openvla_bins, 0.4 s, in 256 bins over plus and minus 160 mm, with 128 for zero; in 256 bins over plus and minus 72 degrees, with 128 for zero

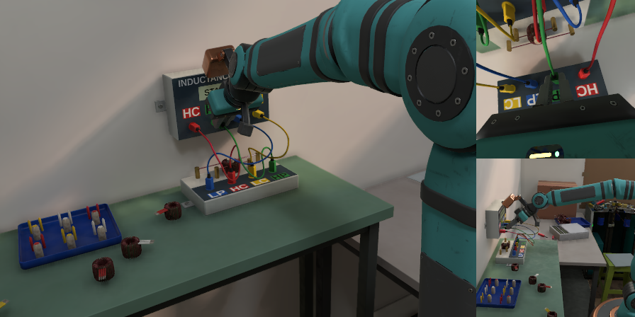R -39 -86 1052, -32 37 87, -88 22 -42, 13. Camera 488, -6 -93 -37

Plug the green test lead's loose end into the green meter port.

121 124 141 131 127 129 0
